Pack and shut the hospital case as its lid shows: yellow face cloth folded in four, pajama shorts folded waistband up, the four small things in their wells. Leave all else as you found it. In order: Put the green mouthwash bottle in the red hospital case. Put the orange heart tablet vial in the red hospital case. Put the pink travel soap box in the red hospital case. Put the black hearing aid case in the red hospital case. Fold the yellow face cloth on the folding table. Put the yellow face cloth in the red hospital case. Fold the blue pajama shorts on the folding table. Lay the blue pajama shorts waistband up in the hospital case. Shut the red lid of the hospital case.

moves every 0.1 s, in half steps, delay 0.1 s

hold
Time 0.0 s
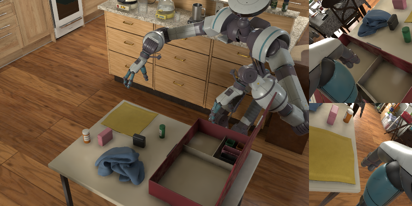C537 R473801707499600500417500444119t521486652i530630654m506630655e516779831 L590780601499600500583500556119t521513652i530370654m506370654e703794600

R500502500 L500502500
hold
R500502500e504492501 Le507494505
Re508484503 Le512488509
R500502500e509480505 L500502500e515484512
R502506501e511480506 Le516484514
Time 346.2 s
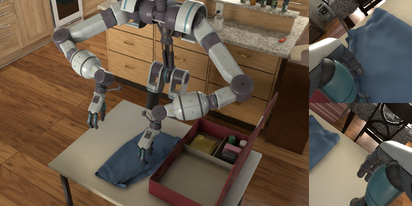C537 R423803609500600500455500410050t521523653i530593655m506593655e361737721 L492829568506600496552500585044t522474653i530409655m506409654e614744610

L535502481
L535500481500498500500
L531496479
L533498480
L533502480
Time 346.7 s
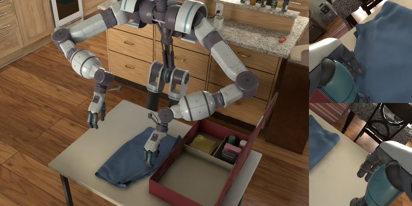C537 R423803609500600500455500410050t521523653i530593655m506593655e361737721 L500829563506600496551500586044t522474653i530409655m506409654e620740612

L528500482
L522500487
L513500492
hold
hold
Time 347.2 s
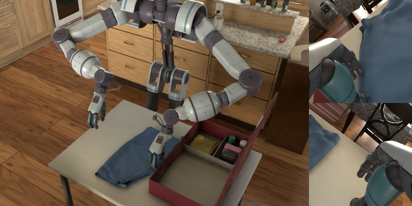C537 R423803609500600500455500410050t521523653i530593655m506593655e361737721 L505829560506600496551500586044t522474653i530409655m506409654e623738613

hold
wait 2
R510502495t500497500i500503500m500503500 L500498500t500504500i500497500m500496500
R523504489t500495500i500505500m500505500 L500496500501500503500t500508500i500493500m500493500
R536506481 L500494500m500493500
R545508476 L502492501i500496500
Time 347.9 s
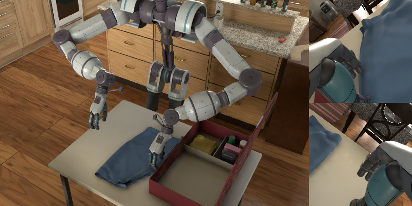C537 R427804607500600500455500410058t521519653i530597655m505598655e363739718 L505828561505600497551500586057t521480653i530403655m506403654e623738613

R550510473 L500492500
R552510474500502500500e528514453 L500492500501502503500
R552508474e528512453 L497492501
R549508475e529512455 L499490502
R551510476e532516458 L499492504501500503500
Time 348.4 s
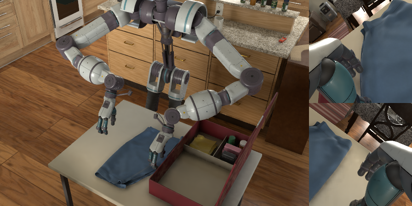C537 R440807600500600500455500411059t521518653i530598655m505598655e371743706 L505826561504600497552500585059t521482653i530402655m506401654e624737613

R551510476e534514459 L499492504
R549512475e534516459 L499494504
R549518477e535518462 L498494506502502501500
R546526478e534522463 L497494508503504503500
R544526478e535520468 L495492507503506503500
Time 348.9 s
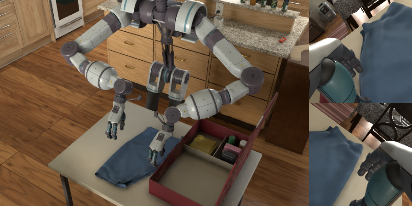C537 R453810594500600501455500411060t521518653i530598655m505598655e379747696 L504824562502600498553500585059t521482653i530402655m506401654e625736614

R545532480e536522470 L496498511501506503500
R543532481e535522472 L497496509501506503500
R535538485e533524480 L497504509501506503500
R529546489e528526487 L497512509501506503500
R516550491498502499500e523524495 L497518508
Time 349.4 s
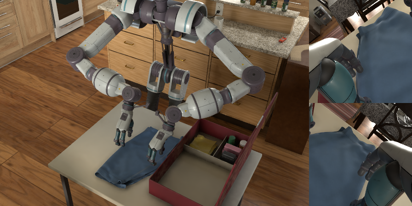C537 R463820590500600501455501411060t521518653i530598655m505598655e388753690 L503825565500600500558500582059t521482653i530402655m506401654e626735614

R508552496e516524502 L499524504
R500546500 L500524500
R499534502 L500520500
R500516500
hold
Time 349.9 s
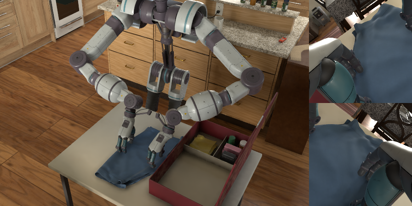C537 R464830589500600500454500411060t521518653i530598655m506598655e391758690 L503830565500600500558500582059t521482653i530402655m506401654e625737615

hold
hold
R500506500497500503500 L499508502
R500510500494498504500 L499512502
hold
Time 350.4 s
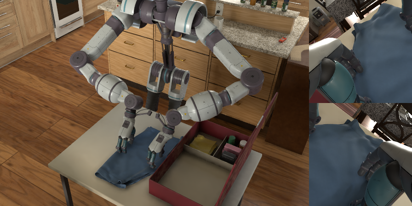C537 R464831589499600498454498411060t521518653i530598655m506598655e391758691 L503831565500600500558500581059t521482653i530402655m506401654e625738615

R500502500497500501500
hold
L500502500
hold
hold
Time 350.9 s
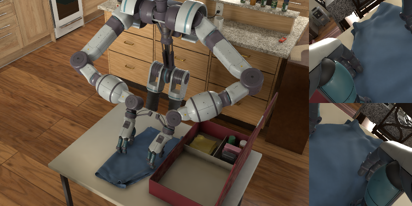C537 R464831589498600497454497411060t521518653i530598655m506598655e391759691 L503831565500600500558501581059t521482653i530402655m506401654e625738615

R500502500 L500502500
R500506500 L500504500
R500508500 L500508500
R498508499 L500508500
R498508499 L500510500
R500510500 L500510500
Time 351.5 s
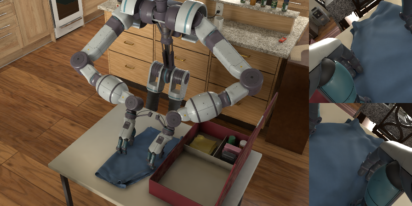C537 R464833589498600497454497411060t521518653i530598655m506598655e392759691 L503833565500600500558501581059t521482653i530402655m506401654e625739615

R500510500 L500510500
R500510500
Rt501499501 L500510500500500500500
Lt500501501i500499500m500500501
hold
Rt501498500 Lt501501501
